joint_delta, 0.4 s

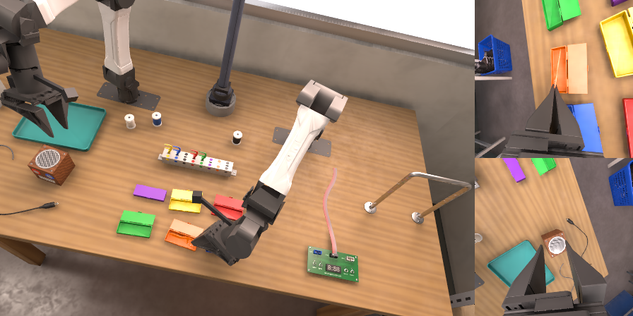R joints -20 -9 102 70 76 83, 360 -320 192, 35 13 -93, 92 -22 32, 40. L joints 18 29 103 18 68 90, 486 55 32, 34 -50 -80, -82 26 -51, 1. Camera 729 105 843, -54 0 -84, -21 97 14

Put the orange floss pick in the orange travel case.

L500505502488500499499
